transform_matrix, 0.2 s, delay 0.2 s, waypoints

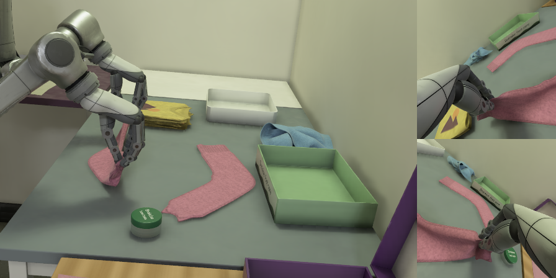R 439 -144 84, 8 0 -100, 99 6 8, 0, tips 17 39 136, 26 54 136, 7 54 137, -11 51 132. L 421 143 84, 9 0 -100, -99 -6 -9, 0, tips 17 -39 135, 25 -54 136, 7 -56 136, -11 -51 132. Base. Camera 534 -1009 467, 8 93 -36, 100 -5 8
right matrix: -0.060 0.995 0.082 0.439 0.998 0.060 0.001 -0.144 -0.004 0.082 -0.997 0.084; gripper: 0.000; thumb: 0.017 0.039 0.136; index: 0.026 0.054 0.136; middle: 0.007 0.054 0.137; ring: -0.011 0.051 0.132
left matrix: 0.063 -0.994 0.086 0.421 -0.998 -0.063 0.003 0.143 0.003 -0.086 -0.996 0.084; gripper: 0.000; thumb: 0.017 -0.039 0.135; index: 0.025 -0.054 0.136; middle: 0.007 -0.056 0.136; ring: -0.011 -0.051 0.132
base: 0.000 0.000 0.000

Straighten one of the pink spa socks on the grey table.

right matrix: 0.026 0.978 0.206 0.474 1.000 -0.024 -0.008 -0.154 -0.003 0.206 -0.978 0.147; thumb: 0.022 0.076 0.119; index: 0.020 0.035 0.127; middle: 0.006 0.042 0.130; ring: -0.011 0.052 0.132
left matrix: -0.029 -0.979 0.204 0.480 -1.000 0.028 -0.009 0.129 0.003 -0.204 -0.979 0.147; thumb: 0.021 -0.074 0.120; index: 0.019 -0.035 0.126; middle: 0.006 -0.045 0.131
base: 0.001 0.001 0.001
